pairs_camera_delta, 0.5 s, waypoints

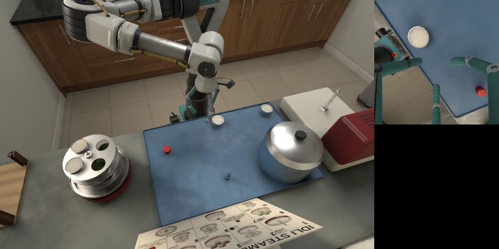R 69 -46 822, 0 62 79, -70 56 -44, 64, tips 0 -38 199, 33 19 200, -33 19 200. Base. Camera 734, -1 -62 -79

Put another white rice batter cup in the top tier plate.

position x=+69 y=-1 z=+48 rotation rx=-0.3 ry=-2.5 rz=-4.0 grip=+1 thumb thumb_x=+0 thumb_y=+0 thumb_z=+0 index index_x=+0 index_y=+0 index_z=+0 middle middle_x=+0 middle_y=+0 middle_z=+0
